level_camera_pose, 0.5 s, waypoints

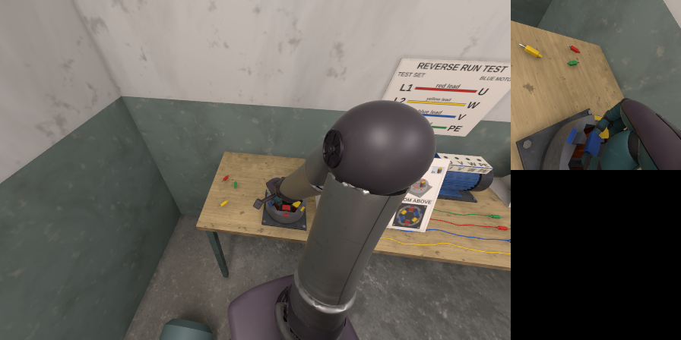R 84 637 460, 19 98 8, -40 0 92, 16, tips 16 24 124, 15 66 125, 7 45 63, -10 43 56, -22 42 51. Camera 735, 0 72 70, 100 0 0
R521659365519598508460500592016t500500500i500500500m500500500r500500500l500500500

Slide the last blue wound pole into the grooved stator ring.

R521663365519598508460500592001t500517496i503483495m500500501l501500500
